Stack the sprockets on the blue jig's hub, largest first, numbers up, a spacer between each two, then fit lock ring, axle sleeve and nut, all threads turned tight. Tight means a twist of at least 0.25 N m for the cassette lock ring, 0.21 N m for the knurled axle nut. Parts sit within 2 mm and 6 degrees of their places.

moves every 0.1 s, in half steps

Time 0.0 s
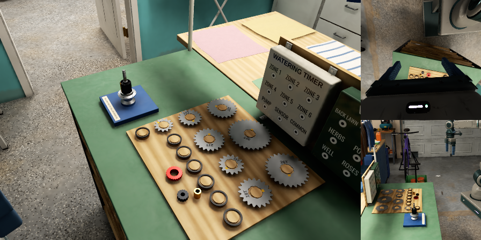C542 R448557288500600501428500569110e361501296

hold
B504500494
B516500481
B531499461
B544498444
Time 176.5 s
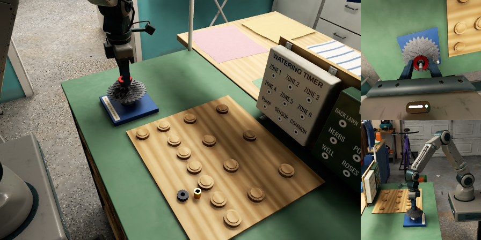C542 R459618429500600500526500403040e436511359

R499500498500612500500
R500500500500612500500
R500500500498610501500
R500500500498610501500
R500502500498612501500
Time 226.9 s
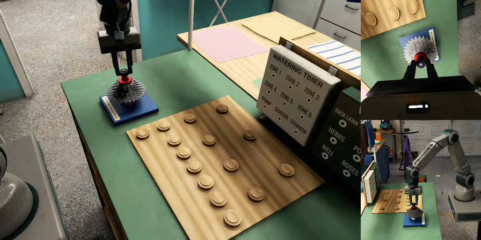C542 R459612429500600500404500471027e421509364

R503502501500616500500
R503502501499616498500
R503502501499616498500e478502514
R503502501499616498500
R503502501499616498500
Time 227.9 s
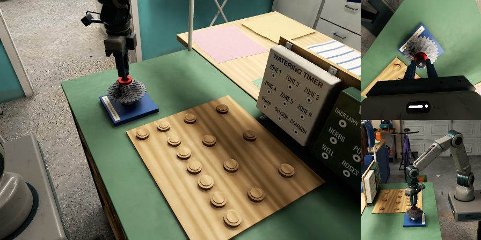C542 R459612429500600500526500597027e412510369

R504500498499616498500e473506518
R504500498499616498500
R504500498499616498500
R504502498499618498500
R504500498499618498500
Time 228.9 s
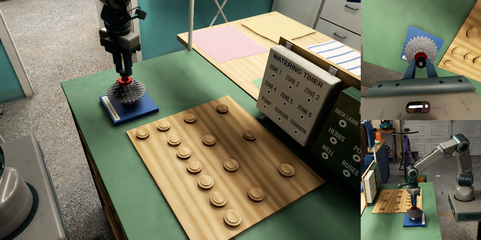C542 R459612429500600501578501437027e399515378

hold
hold
hold
R502500499500500500500
hold
hold
hold
R500500500500500500500
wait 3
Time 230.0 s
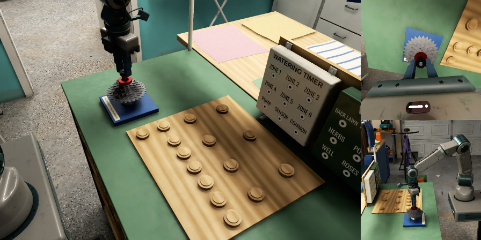C542 R459612429500600501573501432027e397516380

R500500500500500500510
R502500499500500500509
hold
hold
R500500500499488498500
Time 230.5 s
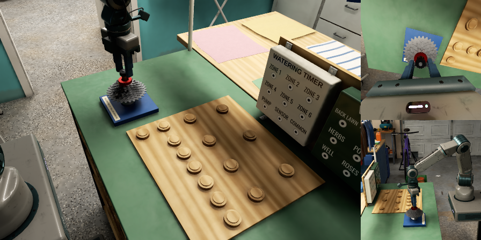C542 R459612429500600501574501432036e397516380

R500498500499446498500
R501498497499402498500
R501498497498380501500
R499500498499376503500
R501500502499376503500
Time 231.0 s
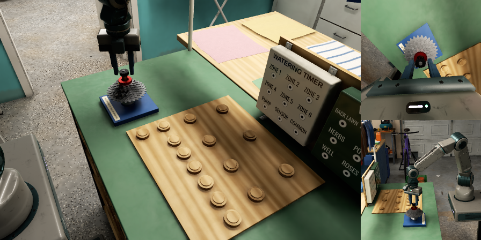C542 R459612429500600500600500503036e403512375

R500498500501376502500
R500498500500378500500
R500500500500378500500
R500500500498376501500
R500500500499376503500e519496488
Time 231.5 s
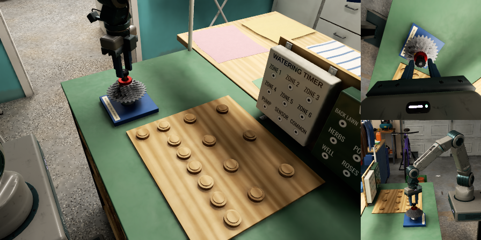C542 R459612429501600500534500594036e410510371

R499498498499376503500
R499500498501376502500
R500500500501376502500
R500500500500378500500
R500500500500378500500
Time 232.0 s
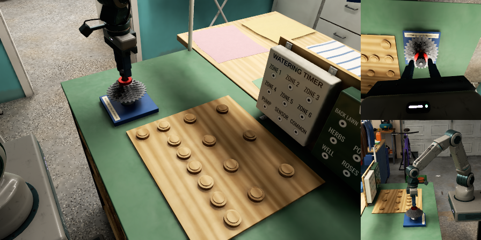C542 R459612429501600500433501575036e415509367

R500500500500376500500
R502500499498376501500
R500500500498376501500
R500500500501378502500e513498495
R500500500501378502500
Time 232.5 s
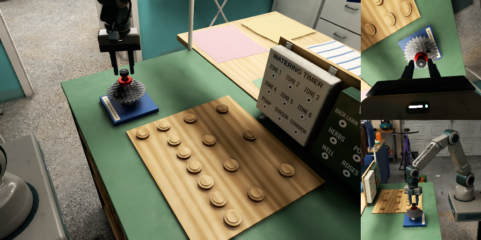C542 R459612429500600500403500477036e420509365

R500500500500376500500
R500500500500376500500
R500500500500376500500
R500498500500376500500
R500500500500376500500
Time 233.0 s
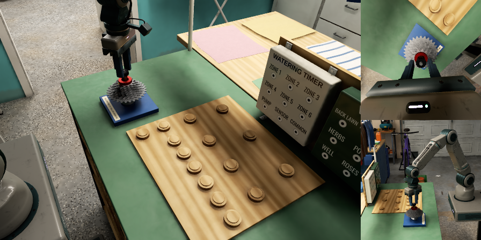C542 R459612429501600500476500403036e424509362

R500500500501378502500
R499500498501378502500
R500500500500376500500e514502492
R500500500500376500500
R500502500500388500500
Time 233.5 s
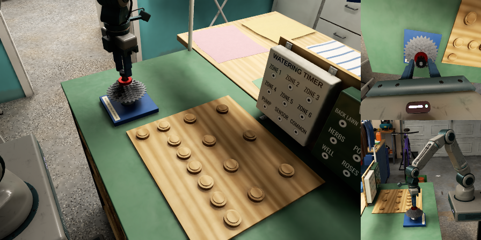C542 R459612429501600500566499425036e429509360

R502502499500430500500
R499500498500472500464
hold
R500500500
hold
hold
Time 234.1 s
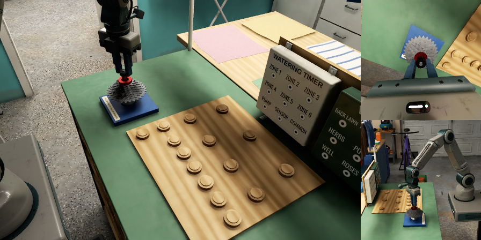C542 R459612429501600500586499449027e431509359

hold
R500500500500546500500
R500500500500590500500
R500500500500614500500
R500500500500616500500
